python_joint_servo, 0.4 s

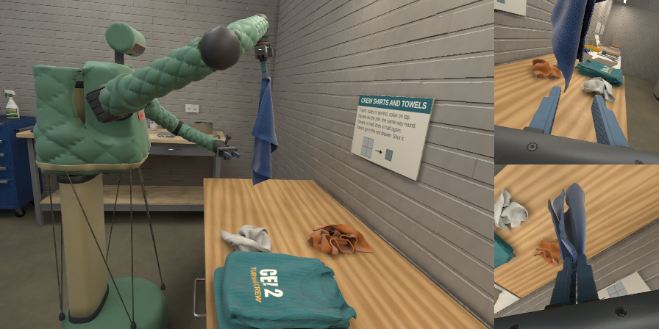R joints 116 39 -82 106 -75 103 -91, 702 -118 1451, 20 0 -98, 35 93 7, 4. L joints 37 63 -62 126 158 -12 -100, 613 107 1031, 33 -94 -4, -94 -33 0, 40. Torso joints 753. Base. Camera 428 -1461 1387, 16 96 -24, 99 -15 7
right.servo_j([2.016, 0.688, -1.431, 1.843, -1.317, 1.797, -1.582])
right.gripper.move(0.004)
left.servo_j([0.648, 1.100, -1.087, 2.206, 2.766, -0.211, -1.741])
left.gripper.move(0.040)
torso.move(0.753)
base.move(0.000, 0.000, 0.000)

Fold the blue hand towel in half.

right.gripper.move(0.006)
